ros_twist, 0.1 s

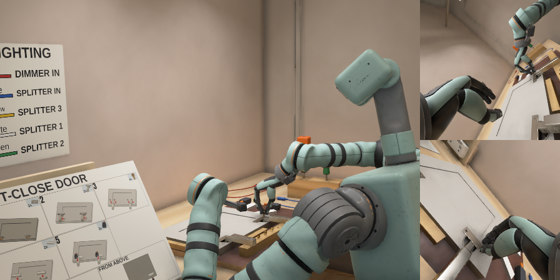R 556 -106 62, 7 2 -100, 95 30 7, 1, tips 12 31 105, 17 44 105, 3 47 106. L 514 130 135, 45 -41 -79, -58 54 -61, 22, tips 13 -22 104, 18 -56 105, 4 -57 106. Base. Camera -410 971 490, 74 -66 -15, -67 -74 -2

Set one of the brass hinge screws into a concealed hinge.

right_twist: {linear: {x: 0.000, y: 0.000, z: 0.000}, angular: {x: 0.00, y: 0.00, z: 0.00}}
right_gripper: {position: 0.000}
right_thumb: {thumb_x: 0.000, thumb_y: 0.000, thumb_z: 0.000}
right_index: {index_x: 0.000, index_y: 0.000, index_z: 0.000}
right_middle: {middle_x: 0.000, middle_y: 0.000, middle_z: 0.000}
left_twist: {linear: {x: 0.000, y: 0.000, z: 0.000}, angular: {x: 0.00, y: 0.00, z: 0.00}}
left_gripper: {position: 0.022}
left_thumb: {thumb_x: 0.000, thumb_y: 0.000, thumb_z: 0.000}
left_index: {index_x: 0.000, index_y: 0.000, index_z: 0.000}
left_middle: {middle_x: 0.000, middle_y: 0.000, middle_z: 0.000}
cmd_vel: {linear: {x: 0.000, y: 0.000}, angular: {z: 0.00}}
